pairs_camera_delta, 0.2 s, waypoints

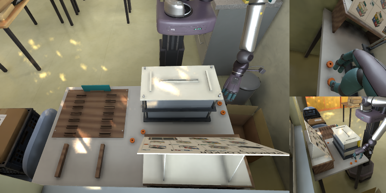R 493 1 978, 6 58 81, -45 74 -49, 27, tips 15 25 123, 23 66 124, 6 66 124, -10 40 65, -21 40 59. Base. Camera 917, -6 -57 -82

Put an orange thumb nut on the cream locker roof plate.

position x=-24 y=+16 z=+33 rotation rx=+0.8 ry=+2.2 rz=+3.2 grip=-13 thumb thumb_x=+0 thumb_y=+6 thumb_z=-2 index index_x=+0 index_y=+0 index_z=+0 middle middle_x=+0 middle_y=+0 middle_z=+0 ring ring_x=+0 ring_y=+0 ring_z=+0 little little_x=+0 little_y=+0 little_z=+0 | base forward=+0 left=+0 turn_left=+0.0
